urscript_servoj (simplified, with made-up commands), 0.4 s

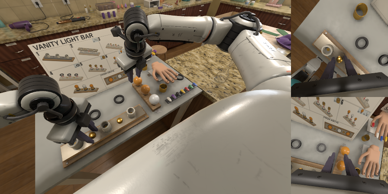R joints 92 47 -84 113 -106 92 55, 497 -204 989, 33 -7 -94, 17 -98 13, 37. L joints 81 27 -85 115 -98 94 141, 368 68 907, 0 0 -100, 81 -59 1, 36. Torso joints 368. Base. Head -32 52. Camera 134 -40 1331, 53 -33 -78, -53 -85 0
right: servoj([1.5997, 0.8119, -1.4744, 1.9779, -1.8441, 1.6025, 0.9529])
right: rq_move(182)
left: servoj([1.4087, 0.4797, -1.4892, 2.0047, -1.7020, 1.6324, 2.4560])
left: rq_move(184)
set_torso([0.368])
set_base([0.000, 0.000, 0.0000])
set_head([-0.5606, 0.9012])

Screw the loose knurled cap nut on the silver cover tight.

left: servoj([1.3890, 0.4746, -1.4681, 2.0060, -1.7151, 1.6529, 2.8916])
left: rq_move(228)
set_base([0.000, 0.000, -0.0001])
